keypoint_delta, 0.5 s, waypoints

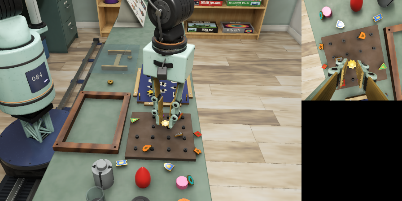R 47 518 607, 0 100 0, -92 0 40, 28. Base. Camera 589, 0 60 80, 100 0 0

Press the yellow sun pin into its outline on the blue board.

R502491507473500511524500489 B500500500
